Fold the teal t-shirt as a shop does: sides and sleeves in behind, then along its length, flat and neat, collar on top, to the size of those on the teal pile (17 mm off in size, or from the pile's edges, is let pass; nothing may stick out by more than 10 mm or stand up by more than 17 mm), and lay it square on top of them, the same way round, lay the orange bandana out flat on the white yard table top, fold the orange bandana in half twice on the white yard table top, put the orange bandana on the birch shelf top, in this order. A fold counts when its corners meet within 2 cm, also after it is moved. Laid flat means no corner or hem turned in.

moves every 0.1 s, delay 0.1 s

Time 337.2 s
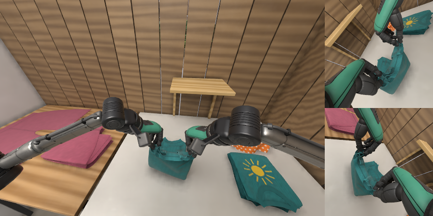C532 R526580311502600497455504589000t515538626i521552626m503553626r487547622l472549609e612554257 L489581317498600498427497432000t517453621i525441627m505448624r487451621l473450610e394558280

hold
hold
hold
hold
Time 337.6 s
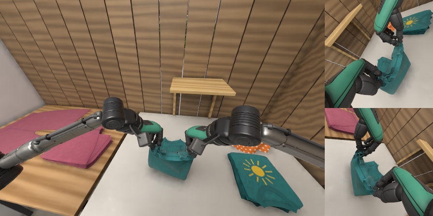C532 R526580311502600497455504589000t515538626i521552626m503553626r487547622l472549609e612554257 L489581317498600498427497432000t517453621i525441627m505448624r487451621l473450610e394558280

R500501504498501500500 L500502504498499500500
R500503509496501501500 L500504507497498501500
R500505515494502501500 L500507512494497501500
R500506520492503501500 L500509516492496502500
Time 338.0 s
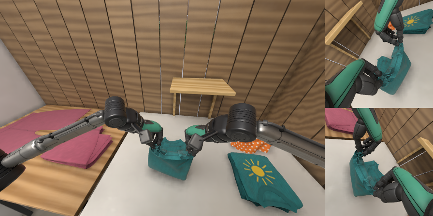C532 R526581313501600493456507589000t515538626i521552626m503553626r487547622l472549609e611554258 L489582319497600495428494431000t517453621i525441627m505448624r487451621l473450610e395559280

R501508524491504501500 L500512520491494502500
R501510526490504502500 L500513521490493502500
R502512525490505502500 L500514521490493502500
R502512524490505502500 L500514521490494502500
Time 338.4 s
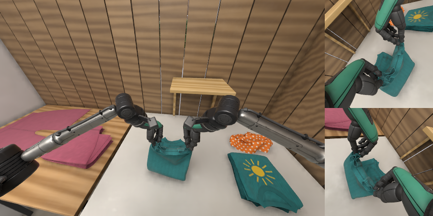C532 R526585322498598480460518590000t515538626i521552626m503553626r487547622l472549609e606555263 L489587326496598480434483427000t517453621i525441627m505448624r487451621l473450610e400560284

R502514524491505501500 L500515521491495502500
R501515523492505501500 L500516520492495501500
R501517522493505501500 L500516520493495501500
R502517521494505502500 L500516519493495501500
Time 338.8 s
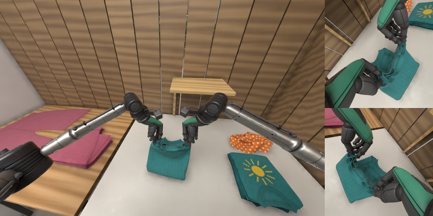C532 R527590331495594468466529590000t515538626i521552626m503552626r487547622l472549609e600557269 L489593334496595468440472425000t517453621i525441627m505448624r487451621l473450610e406562287

R502518521494505502500 L501516519493495501500
R502519521493505502500 L501517519493495501500
R502519520493505501500 L501517519493495501500r500501500
R503519520494505501500 L501517518493495501500
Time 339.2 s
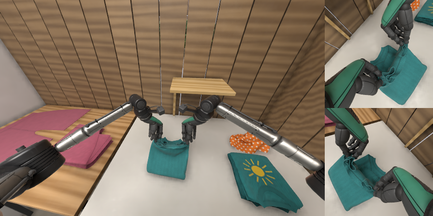C532 R527598339489590459471537588000t515538626i521552626m503552626r487547622l472549609e594559273 L489600341497591458446463425000t517453621i525441627m505448625r487451621l473450610e412564290

R503519519495505501500 L501517518494495500500
R503519519495504501500 L501517517495495500500
R503519518495504501500 L501517517496496500500
R503518517496504501500 L501517516496496501500
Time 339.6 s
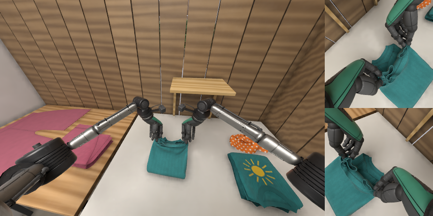C532 R528606347485586452476544587000t514539625i521552626m503552626r487547622l472549609e587560276 L490607348500586449451456425000t517452621i525441627m505448625r487452621l473450610e419565293

R502517515496504501500 L501515514496497501500
R502514513497503501500 L502513512496497501500
R502512511497502501500 L502511510497497500500
R502510509498502501500 L501509508498498500500
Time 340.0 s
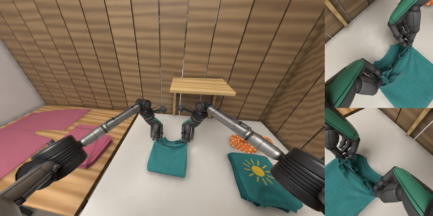C532 R529612352481583448479549585000t514539625i521552626m503552626r487547622l472549609e579560280 L491613354502583444455451426000t517452621i525441627m505448625r487452621l473450610e426565296

R501508507498502500500 L500507506499499500500
R501505505 L501505505499499500500
R500503502
hold
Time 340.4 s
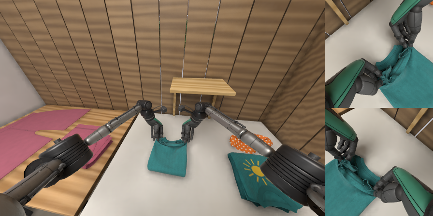C532 R529615355480582446481551584000t514539625i521552626m503552626r487547622l472549609e574560282 L491615356503582442456449426000t517452621i525441627m505448625r487452621l473450610e430565297

hold
hold
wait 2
R501502501499500500500 L500502501
R501504502 L500505502499500501500
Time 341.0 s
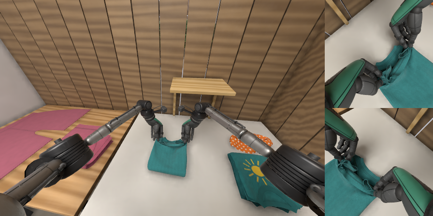C532 R529615355480582446481551584000t514539625i521552626m503552626r487547622l472549609e574560282 L491615356503582442456449426000t517452621i525441627m505448625r487452621l473450610e430565297

R500506502498500500500 L500507502498500501500
R500507502 L501507502498500501500
R500507502498499500500 L500507503
R500506502 L501505503499501500500
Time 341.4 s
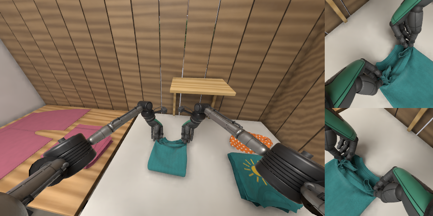C532 R529618356480581444481553583000t514539625i521552626m503552626r487547622l472549609e571559283 L491618357502580441456447427000t517452621i525441627m505448625r487452621l473450610e432565297

L500503501
hold
hold
L500499500
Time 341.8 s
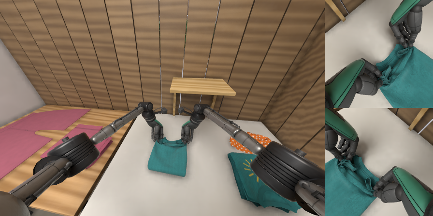C532 R529619356480580443480554582000t514539625i521552626m503552626r487547622l472549609e569559284 L491619357502580440456447428000t517452621i525441627m505448625r487452621l473450610e434564298

hold
R500500500501500500500t505538479i498480490m502490494r500502500l500502500 L500500500501500500500t502476486i495523490m500507496r500498501l499498500
R500500500503501500500t503520490i499493496m501499497r500508500l499508501 L500500500503500500500t500492496i496512495m500498499r500491501l498492501
R501500500505501500500t501497498i500509500m500510499r499520502l499518501 L499499500505499499500t499513502i498498498m500489500r500487500l499486500
R501499500505501499500t500488499i500512499m499513500r500514500l500514500 L499499500505499499500t499520503i500494498m500487501r500483501l500485500
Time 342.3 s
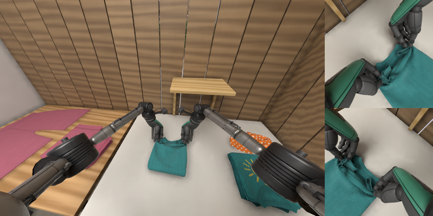C532 R529619356480581445480552583000t515539625i521552626m505554625r487549622l472551609e570560283 L491620358502581441456448427000t516452621i521439627m504448624r487449622l472448610e434565297

R500499501505500500500t501486500i500515499m500513500r501508499l501509499 L500499500505499498500t498523503i499493498m500486501r500489500
R500500501505500500500i500510500m500506501r501505499l501506499e512501496 L500500501505500499500t499514502i499494500m500493501l501494499
R501500501506501500500t500496500i500504500e513501495 L500500502505499499500t499504501
R502499501506501499500m500499500 L500501502505499499500i500500501m500501500
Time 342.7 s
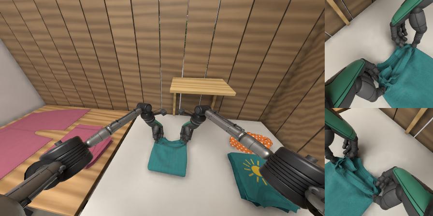C532 R530620357480585451481546587025t515527624i521567625m504567625r488564621l472566609e575561281 L491619358504585447456454423025t515474624i521433625m504433625r487434622l472433610e429566296

R501500502506501500500t500501501 L500500503506499498500t500498500m500501500l500499500
R501501503505501500500t500504500m500499499r500495500l500495500 L500501504505500498500
R501500504505501500500t501508499i500498500m500498500r500495500 L500500506505500498500
R502500505505500499500t501511497i500496499m500497499 L500501507505499499500
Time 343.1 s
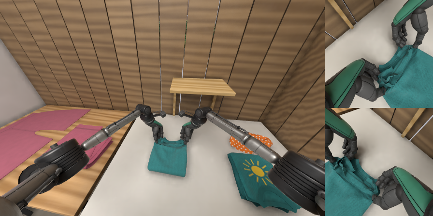C532 R530620358480589458483539590024t515527624i521567625m504566625r488566622l472568609e578562279 L491620360506589454456461419024t515473624i521433626m504434625r487434622l472431609e427568295

R502501505507500499500t500507498 L500501507507499499500
R502501505509500499500t500502500i500499500m500499500r500499500l500499500 L501500506509500499500e491500497
R502500504510500499500t499491502i500502501m500503501r500505500l500505500 L500499506510501498500e488501496
R501499504511499499500m500503501r500505500 L501499506511501498500
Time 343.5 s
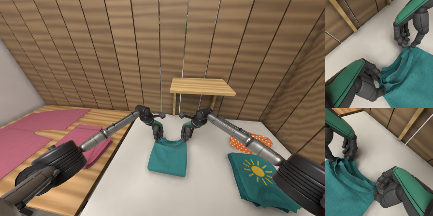C532 R531621361481592467483530594012t516536622i521564624m504564624r488562622l472564609e581563278 L491621363508592462456469416024t515473624i521433626m504434625r487434622l472431609e425568293

R501500504511499498500 L500500506511501498500
R501500504511499498500 L501500505511501498500
R501500503509500499500 L500500505509500498500
R501499502506500499500 L500499503506500499500
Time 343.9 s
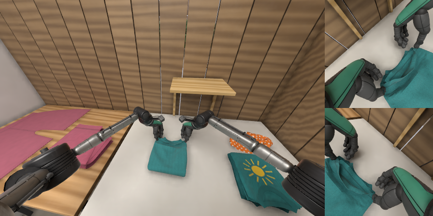C532 R532620363484597481483516597023t515528624i521566625m504566625r488567622l472569609e585565275 L492620366510597477454484413024t515473624i521433626m504434625r487434622l472431609e420569291

R501499502504500499500 L500499502504500499500
L500500501
hold
hold
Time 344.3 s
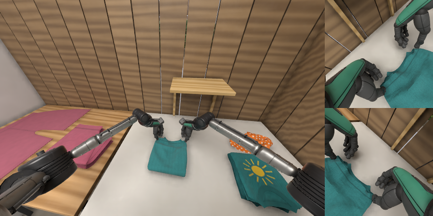C532 R532620364485598487483510598023t515528624i521566625m504566625r488567622l472569609e587566273 L492620367511598483454490412024t515473624i521433626m504434625r487434622l472431609e419570290

hold
R499499498499500501500t500496500i500505500m500504500r500504500l500504500 L500499499t500504500i500496500m500496500r500495500l500496500
R498499496499501501500 L501499498499499501500
R496498493498502500500 L501498496498498501500
R495498491497503500500i500501500 L502498495497497501500
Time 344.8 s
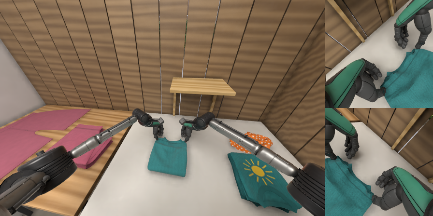C532 R532620364484598487483511598029t515525624i521569625m504569625r488570622l472572609e587566273 L492620367511598483454490412030t515476624i521430626m504431625r487430622l472428609e419570290

R495498491497503500500 L501498494496496500500
R496499492496504501500 L501499495496496500500
R497500495496504501500 L501500497496496500500
R498501497496504501500 L501501499497497501500
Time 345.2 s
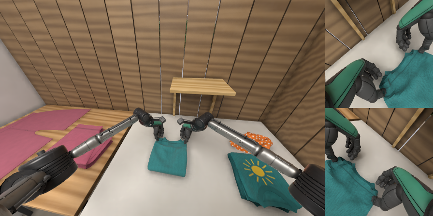C532 R530620360483597483488515598032t515524624i521571625m504570625r488571622l472573609e588566273 L492620365511597479458485410032t515477624i521429626m504430625r487429622l472427609e419570290

R499504498497504500500 L500504499497497501500
R499506499497504501500 L500506499496496501500
R499509499496503501500 L500509499496496500500
R500509500497503501500 L501510500497497500500
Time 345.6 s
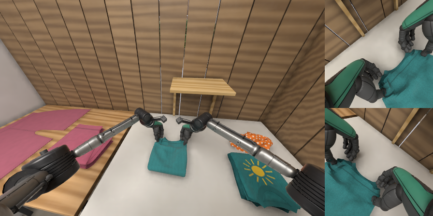C532 R529621359481596480493519598032t515524624i521570625m504570625r488571622l472573609e586567273 L493621364511596474463480409032t515477624i521429626m504430625r487429622l472427609e421570291

R500508500498503500500 L500509500498498500500
R500506500498502500500 L500506500498498501500
R500506499 L499506499
hold
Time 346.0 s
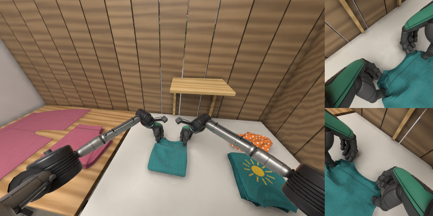C532 R529624360479595477496522597031t515524624i521570625m504570625r488570621l472573609e584567274 L493624365512595472466477409032t515477624i521429626m504430625r487430621l472427609e423571292

Lr500499501
Rm500501501 Lm499498501
Rr499502501 Lr500498501
Rt500505500i500496500m500496500r500496501l500495500 Lt500494500i500506500m500504501r500504501l500505500
R500505498497500501500 L499506498497500500500
R500505497496500501500i500496500m500496500l501495500 L499506498496500500500i500507500m500504501r500504500l500505500
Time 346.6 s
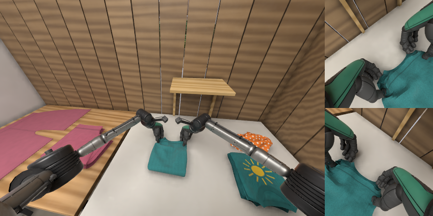C532 R529624360480595477496522597030t515524624i521570625m504569625r488569621l472572609e584567275 L493624365512595472467477408030t515476624i521430626m504431625r488431621l472428609e423571292

R500504497496499501500t500504500i500496500m500496501r500496501l501495500 L499505498495500500500t500495500i500507500m500504501r500504500l500505500
R500504497496499501500t500504500i500496500r499497501l500495500 L499505498496501501500t500495500i500507500m500504501r500504500l500505500
R500504497496499501500t500504500i500496500m500496500r499496501l500495500 L499504498496501501500t500495500i500507500m500504501l500505500
R500504497496500501500t500504500i500496500m500496500r500496500l500495500 L499504498496501501500t500494499i500507499m500504500r500503501l500505500
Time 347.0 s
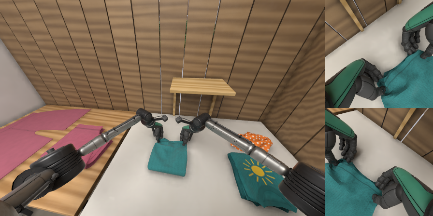C532 R529624359479594473495526596019t515530624i521564625m504562625r488562621l473565609e583567275 L493624365512594468466473410016t515470625i521439626m504439625r488438621l472436609e424570293

R500503497496500501500t500504500i500496500m500496500r500496500l500495500 L499503498496500500500t500494499i500508499m500504500r500503501l501505500
R500503497496499500500t500505500i500495500m500496501r500496501l500495500 L500503499496500500500t500494499i500507499m500504500r500503501l501505500
R500502497496499500500t500505500i500495500m500496501r500497501l500495500 L500503499496501500500t500495500i500507499m500504500r500503501l500505500
Rt500506500i500495500m500496501r500496500l500495500 Lt500494500i500507499m500505500r500503501l500505500
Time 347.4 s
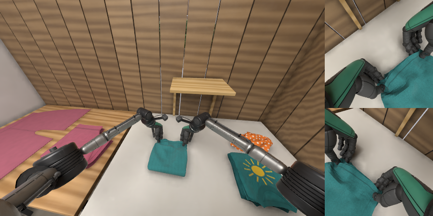C532 R529624358478593469495531595010t515533625i521560625m504557625r488556621l472559609e582567276 L493624364511593464466469411006t515466625i521446626m504444625r488443621l473442609e426570293

R500502498t500506500i500495500m500495500r500495500l500495500 Lt500498499i500507498m500505500r499504501l500505500
Rt500507499i500494500m500495500r500495500l500495500 Lt500498499m500505500r499504500l500505500
R500502499t500509499i500494499m500494499r500495500l500495500 Li499503499m500506500r500505500l500505500
Rt500505499i500492499m500494500 Lt501486497i499505499m500502499r500505500
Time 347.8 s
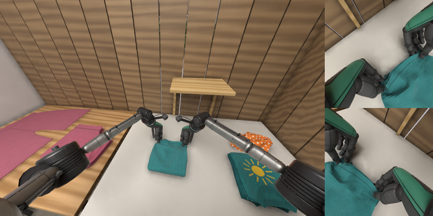C532 R529624357478592467494533594003t515536626i521555626m504553626r488550622l472552609e582566276 L493624364511592462465467412004t515469625i521451625m504449626r487448622l472448609e427569294

Rt500506498i500496499m500498499 Lt503471490i498512495m500504497
Rt502522492i499489496m500494497 Lt505459481i497521490m501507494
Rt504536484i498482492m501491494 Lt505458478i498524488m501509494
Rt506544476i497477488m501488493
